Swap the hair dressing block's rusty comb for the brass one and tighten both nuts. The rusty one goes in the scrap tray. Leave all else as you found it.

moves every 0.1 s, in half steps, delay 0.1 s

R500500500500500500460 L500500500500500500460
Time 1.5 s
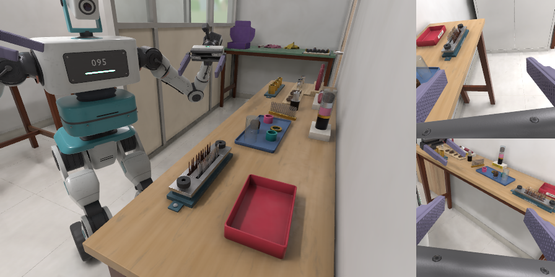C526 R387517403592532521521503402128e300565373 L490541462479536409403502524128e480583549

R504496493514502496460 L498500493500504497460
R507488482533504491460 L494502485499512494460
R511482470553506486500 L490504474498520490500
R516478461566506482460 L489504466496524486460
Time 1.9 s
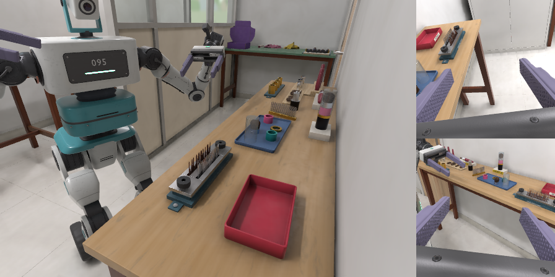C526 R389515399595521524519524405092e302572375 L489542459472537411405506532088e483582549

R520480457574504483460 L487506459497528482460
R520486454577502488469 L485508455498532480475
R521492455578496494500 L484508453498534480500
R527498455578492496500 L483508455496534479500
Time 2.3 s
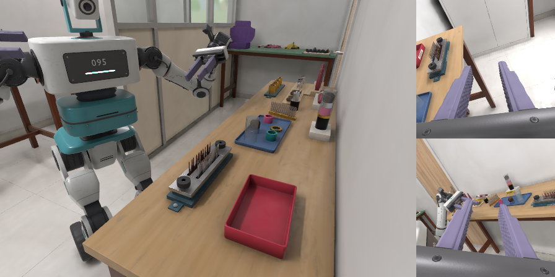C526 R393512391596499528522566428042e305582382 L486543451459540418416518550042e488577547

R531504456576488502500 L483510455498532477500
R537510458575486507500 L483510455499532479500
R543514460572482513500 L483510455499532479500
R548518464570480518500 L481512456499532476500
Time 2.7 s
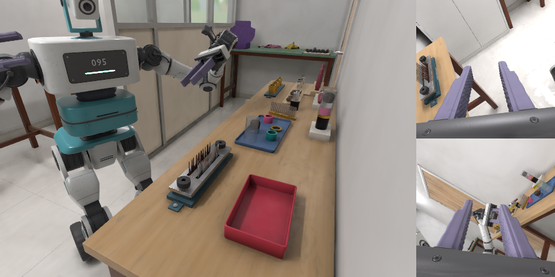C526 R400513381593484533524595479042e304586387 L482545441447547430435531570042e498566541

R552522468569478526500 L481512456499532476500
R557524472567476532500 L482512459502530476500
R562526478561476537500 L485514462503528477500
R564528485554476541500 L485514465502528476500
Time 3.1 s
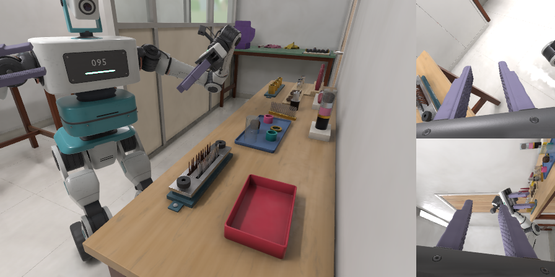C526 R412518375590484541502595532042e301577380 L478548431441558444460540583042e506562524

R563530489549478545500e522424438 L485514467502528476500
R559530494540480548500e548458444 L488512470503524477500e513466443
R557530500535482549500e570478446 L492512472505522478500e511454458
R559532504530484555500e579472448 L492512475506522477500e510450462
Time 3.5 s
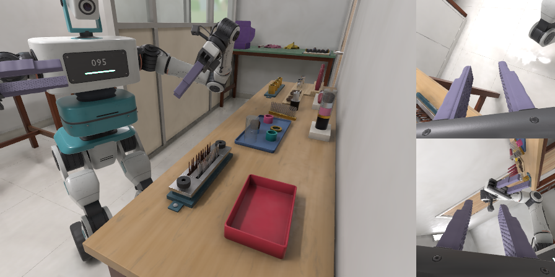C526 R426525373585498553465572559042e307563367 L475551424442570458485542590042e509557508

R560536505523486563500e586462449 L492512472505524475500e507448459
R561542508518492569500e595452451 L493512471504524473500e503444458
R561548508512496574500 L494514472506524471500e501442457
R555550506502502577500 L496514473508524471500e499434458
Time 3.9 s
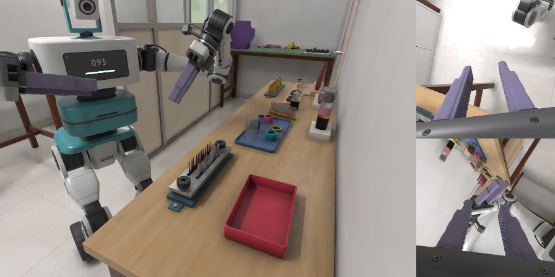C526 R441535374571531563430530564042e332553354 L474554418452584473514537592042e511543496

R547550505494508577500 L499514473510522469500
R541550500485514575500 L500512474508520468500
R533548494475518572500 L502510476508520468500e487428466
R527548489467522569500 L505510478509520466500e483410473
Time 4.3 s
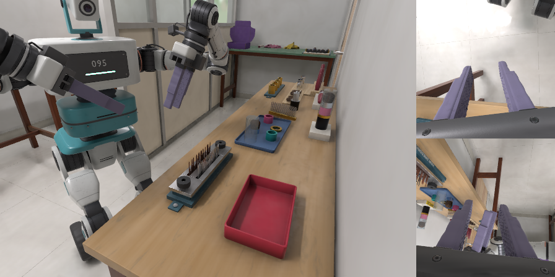C526 R449545375550567555427498568042e350541351 L473557413467593485534526590042e509534487

R521546484462526562500 L508508478509518466500e477422468
R518544478456530557500e583422531 L508508478510516469500e472438462
R514538473453530552500e574406542 L510502482510512472500e471446466
R509528474457526543500e562410548 L507502488508508478500e475458474
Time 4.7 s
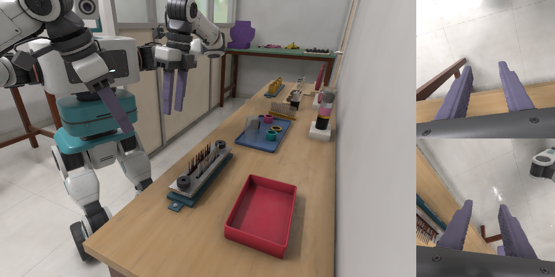C526 R454555371519595523446490583042e370523356 L475559408489599496550508586042e504517479

R503520477463522532500e549430545 L506502489504506483500e481470482
R501512486478514518500e528460528 L504500493502504491500e489484491
R499506494 L501500498500502497500
R498502499499500502500
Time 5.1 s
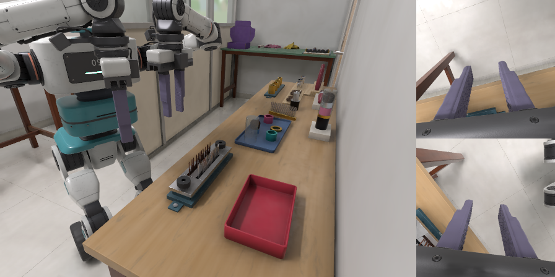C526 R455558367500600500459500591042e381508365 L476559406500600500554500584042e500510475

hold
R502500501
hold
hold
B502500500
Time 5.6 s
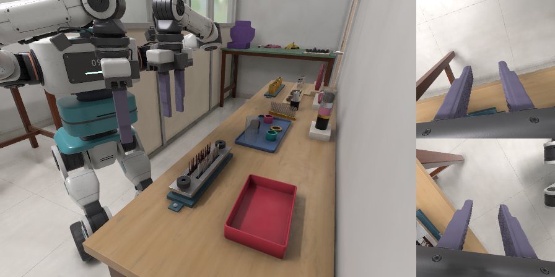C526 R455559367500600500459500591042e381508365 L476559406500600500554500584042e500510475

B512500502
B526500505
L503502497 B540500507
B551500508
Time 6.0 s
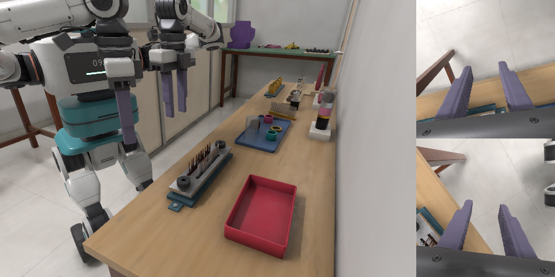C526 R461559362500600500458500591042e390508357 L482559402500600499553500585042e506510469

B557501509
B558501510
B554501509
B546500508
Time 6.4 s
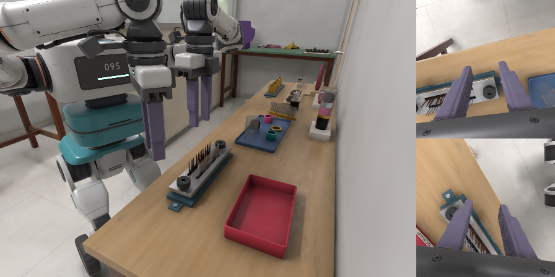C526 R481559346500600500455500589042e410508340 L501559387500600500551500586042e524510455

B535500506
B520500504
hold
hold
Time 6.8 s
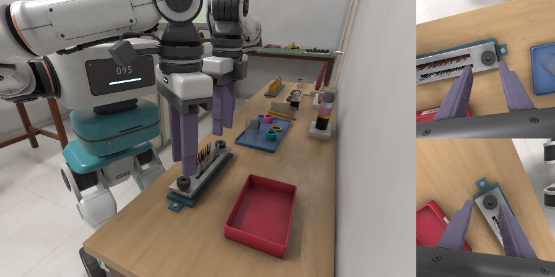C526 R492559338499600500454500589042e419508332 L512559379500600500550500587042e531510449

hold
hold
hold
hold
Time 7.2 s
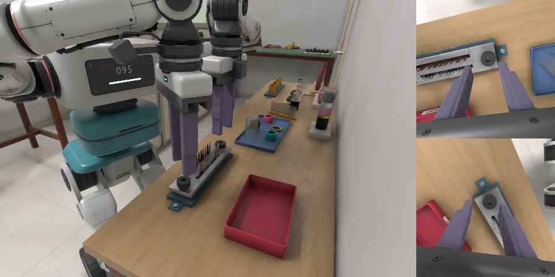C526 R491559339500600500454500589042e418508333 L511559379500600500550500587042e531510449

R496516507500496500500 L498516506500496500500
R496534512500494500500 L496534512500494500500
R497542510 L495542509
R498540506 L496540505500498500500
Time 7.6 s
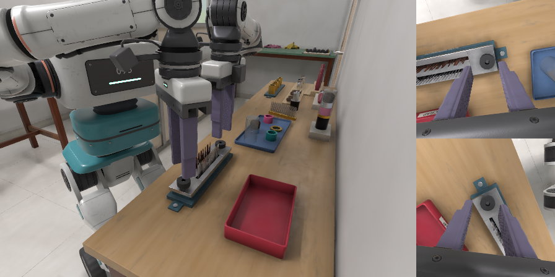C526 R491563340500600500451500587042e417511331 L510563381500600500547500588042e532513451

R499538502 L499538502
R499534502 L502534501
R500520500 L500520500
hold
